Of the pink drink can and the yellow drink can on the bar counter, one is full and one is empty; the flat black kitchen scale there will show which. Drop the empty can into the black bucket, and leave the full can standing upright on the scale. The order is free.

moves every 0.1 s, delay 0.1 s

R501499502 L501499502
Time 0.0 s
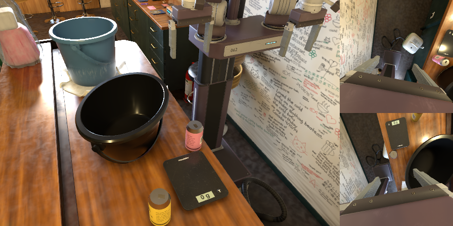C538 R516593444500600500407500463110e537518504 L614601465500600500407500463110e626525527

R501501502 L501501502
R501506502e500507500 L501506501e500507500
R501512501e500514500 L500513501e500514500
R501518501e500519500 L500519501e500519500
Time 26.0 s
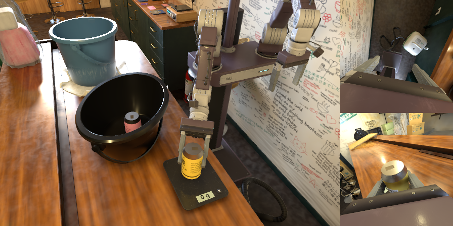C538 R518660381483542411402500519065e536577475 L614639465500600500407500463110e626562527

R503502503
hold
hold
R501506503
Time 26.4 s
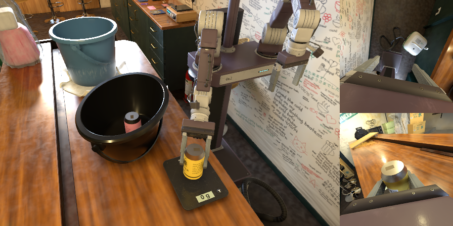C538 R519661381483542411402500518065e536578475 L614639464500600500407500463110e626562527

R501514502
R500516501500499500500
R500512502
R500506503
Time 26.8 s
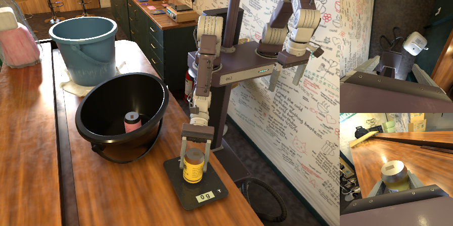C538 R519668381484542411402500517065e535582471 L614639464500600500407500463110e626562527

R501501502500500500540
R502499502500500500540
R501498502499500500540
R501499502500500500525
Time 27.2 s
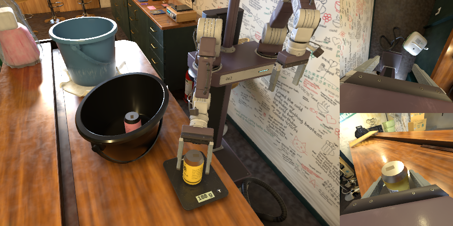C538 R519668382484542410402500517105e535583471 L614639465500600500407500463110e626562527

hold
hold
hold
hold
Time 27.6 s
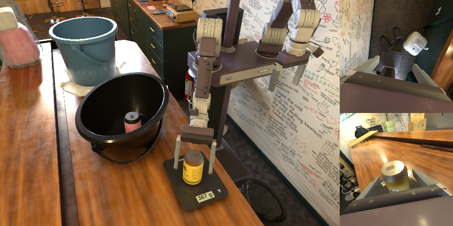C538 R519669382484542411402500517105e535583471 L614639464500600500407500463110e626562527

hold
hold
hold
R500499501
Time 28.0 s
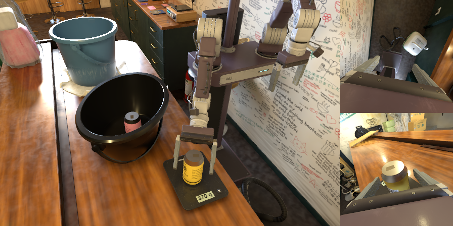C538 R519669382484542411402500517110e535583471 L614639464500600500407500463110e626562527

hold
hold
hold
R502491511501500500500
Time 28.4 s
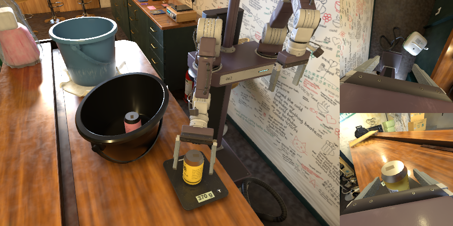C538 R519669382484542411402500517110e535583471 L614639464500600500407500463110e626562527

R504482522503500500500
R506472531507501500500
R507465535511501499500
R507462535512500498500
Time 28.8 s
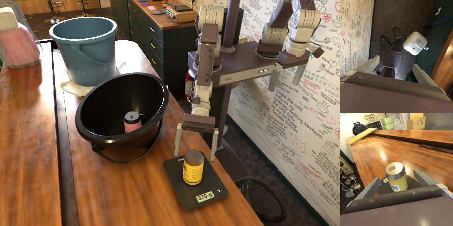C538 R521658393484550415402499518110e538569483 L614639464500600500407500463110e626562527

R506462533512500498500
R504465530511500498500
R504469527510500498500
R504474522508500498500
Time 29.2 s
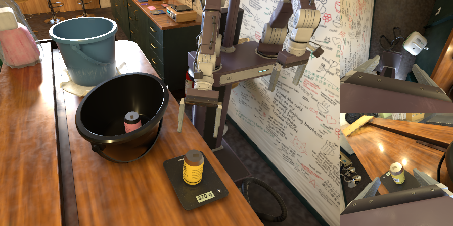C538 R523643406486563424402499518110e541556503 L614639465500600500407500463110e626562526

R504479517
R502487510502500500500
hold
hold
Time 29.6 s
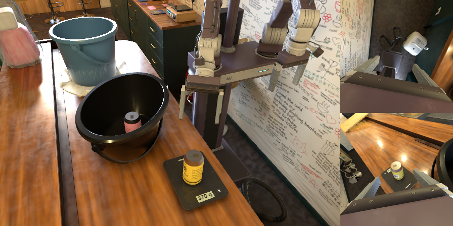C538 R524638410487567427402500518110e542554510 L614639465500600500407500463110e626562527

hold
hold
hold
R500499501
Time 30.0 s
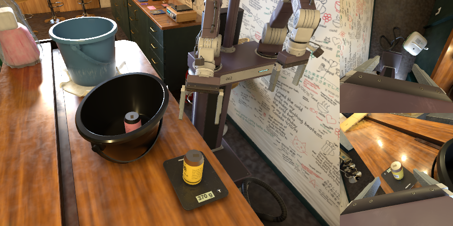C538 R524638410487567427402500518110e542554510 L614639464500600500407500463110e626562527

hold
hold
hold
R501499502
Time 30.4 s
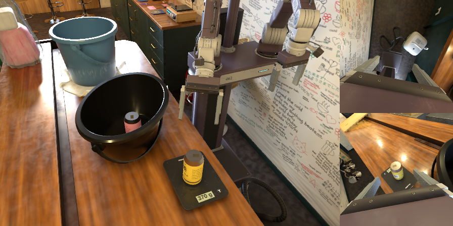C538 R524638409486567427402500518110e542554509 L614639465500600500407500463110e626562527

hold
hold
hold
hold
